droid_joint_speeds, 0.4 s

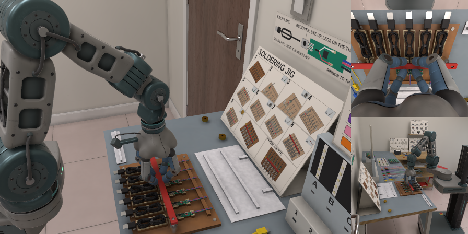R joints 41 -74 11 128 1 39 -24, 446 54 858, 3 1 -100, 55 83 3, 23, tips 0 -21 157, 21 0 157, 0 21 157, -21 0 157. Torso joints 551. Base. Camera 454 -601 1459, 5 84 -53, 100 -7 -2

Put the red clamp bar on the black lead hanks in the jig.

[-0.01, 0.01, 0.08, 0.02, 0.00, -0.10, 0.00, 0.95, 0.000, 0.000, 0.000, -0.002, -0.003, 0.000, 0.000, 0.000, 0.000, 0.002, -0.003, -0.001, 0.000, 0.000, 0.000, 0.000]
